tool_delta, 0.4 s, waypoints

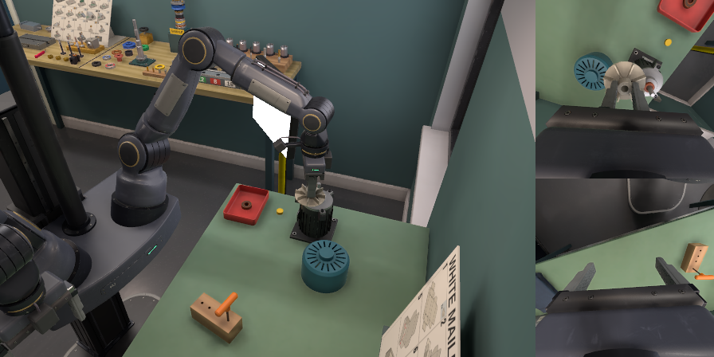R -381 669 380, 0 100 0, 52 0 85, 110. L 114 706 830, 0 100 0, 0 0 100, 25. Camera 1751, 0 63 78, 100 0 0

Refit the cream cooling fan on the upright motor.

R500500500 L470562496499500507476
